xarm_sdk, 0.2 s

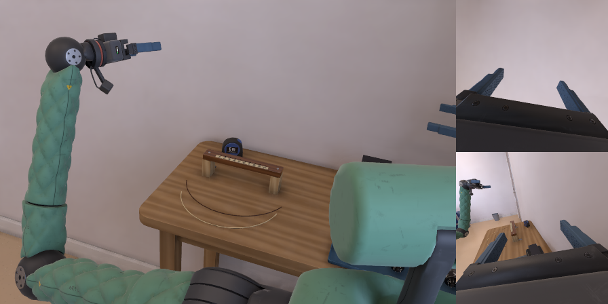R 843 -73 312, 27 96 -7, 96 -26 12, 110. L 631 684 424, 89 -46 -7, 40 84 -37, 110. Camera -387 105 780, 83 27 -49, 34 -94 7
right.set_servo_cartesian([843.3, -72.9, 311.9, 121.4, -82.1, 133.1])
right.set_gripper_position(850)
left.set_servo_cartesian([631.0, 684.4, 423.8, -100.9, 67.9, -127.5])
left.set_gripper_position(850)

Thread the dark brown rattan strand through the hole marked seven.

right.set_servo_cartesian([843.4, -72.3, 311.5, 121.1, -82.1, 133.4])
left.set_servo_cartesian([631.2, 664.9, 416.4, -111.3, 68.3, -138.6])
